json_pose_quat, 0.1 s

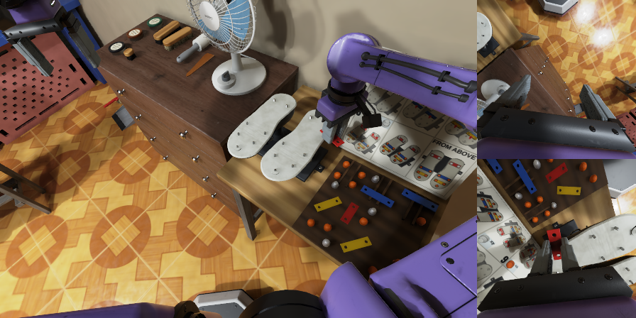R 477 -445 188, -1 -1 -100, -42 91 0, 21. L 588 100 417, 0 0 -100, 0 100 0, 94. Base. Camera 111 -238 681, 56 5 -83, -10 -99 -13
{"right": {"position": [0.477, -0.445, 0.188], "rotation": [0.004, 0.213, -0.977, 0.002], "gripper": 0.021}, "left": {"position": [0.588, 0.100, 0.417], "rotation": [0.001, 0.000, 1.000, 0.000], "gripper": 0.094}, "base": [0.000, 0.000, 0.000]}

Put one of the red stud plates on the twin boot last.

{"right": {"position": [0.542, -0.410, 0.203], "rotation": [-0.001, 0.289, -0.957, -0.001], "gripper": 0.000}, "left": {"rotation": [0.000, 0.000, 1.000, 0.000]}}
